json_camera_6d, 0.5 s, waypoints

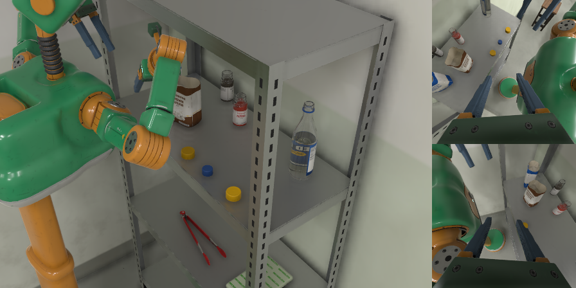R -158 -138 1161, -30 21 93, 94 -10 33, 56. L -298 -249 1269, 46 85 26, -34 44 -83, 56. Camera 1908, -1 -80 -60
{"right": {"position": [-0.158, -0.138, 1.161], "rotation": [-0.162, -0.973, 0.167, 0.940, -0.100, 0.327], "gripper": 0.056}, "left": {"position": [-0.298, -0.249, 1.269], "rotation": [0.820, -0.292, -0.492, -0.342, 0.439, -0.831], "gripper": 0.056}}

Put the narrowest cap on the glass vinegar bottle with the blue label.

{"right": {"position": [-0.102, -0.089, 1.241], "rotation": [-0.346, -0.934, -0.086, 0.886, -0.356, 0.297], "gripper": 0.056}, "left": {"position": [-0.307, -0.234, 1.285], "rotation": [0.901, -0.434, 0.020, 0.187, 0.347, -0.919], "gripper": 0.056}}
